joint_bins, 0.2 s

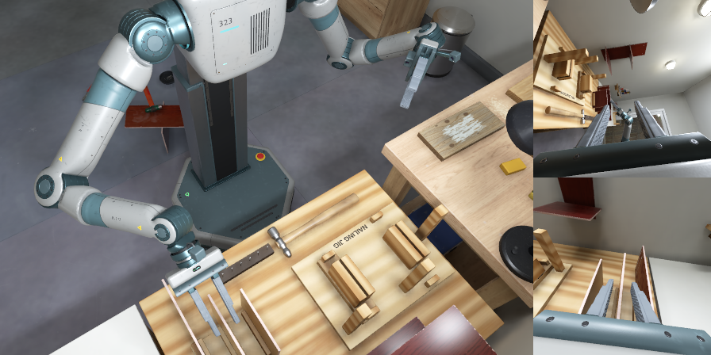R joints 19 53 -23 119 25 -62 -139, 675 -392 987, 82 1 -58, 1 -100 0, 40. L joints -5 26 39 125 -68 79 -136, 452 323 1131, 54 -84 -1, 0 0 100, 57. Torso joints 785. Base. Camera 895 -458 1987, -43 31 -85, 54 84 3

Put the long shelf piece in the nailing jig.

131 123 124 118 125 134 125 80 128 128 128 128 128 128 128 113 128 128 128 128
